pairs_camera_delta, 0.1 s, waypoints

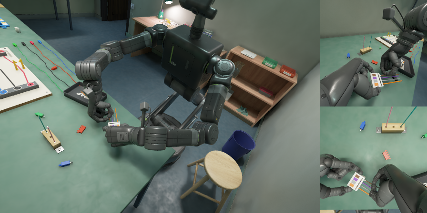R -216 51 685, 58 55 60, -77 60 20, 0, tips 17 40 106, 19 52 108, 6 45 63, -10 42 56, -22 42 51. L -186 81 639, -38 -9 92, 92 -13 37, 27, tips 13 -17 124, 16 -73 126, 7 -45 62, -10 -43 56, -22 -42 50. Base. Camera 597, 24 -71 -66

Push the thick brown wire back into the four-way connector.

R: position x=+0 y=+0 z=+0 rotation rx=+0.4 ry=+1.9 rz=+2.4 grip=+1 thumb thumb_x=+3 thumb_y=+19 thumb_z=-13 index index_x=+4 index_y=-18 index_z=-13 middle middle_x=+0 middle_y=-1 middle_z=+0 ring ring_x=+0 ring_y=+1 ring_z=-1 little little_x=+0 little_y=+0 little_z=+0 | L: position x=+0 y=-1 z=-1 rotation rx=-2.2 ry=-0.1 rz=-0.7 grip=-15 thumb thumb_x=+2 thumb_y=-18 thumb_z=-3 index index_x=+2 index_y=+18 index_z=-4 middle middle_x=+0 middle_y=+0 middle_z=+0 ring ring_x=+0 ring_y=-1 ring_z=-1 little little_x=+0 little_y=-1 little_z=+0 | base forward=+0 left=+0 turn_left=+0.0
